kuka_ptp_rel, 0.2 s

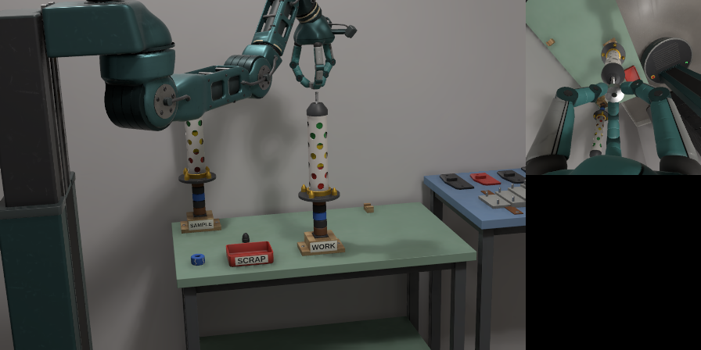R joints -51 83 58 -12 -102 -168, 479 452 429, 0 0 -100, -85 -53 0, 22, tips 0 -18 151, 18 10 151, -17 10 151. Torso joints 572. Base. Camera 130 -1428 721, 11 96 -26, 99 -12 -4

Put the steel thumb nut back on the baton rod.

PTP_REL {A1 0.30, A2 -0.62, A3 0.02, A4 0.23, A5 0.63, A6 -0.05}
GRIP(7.0)
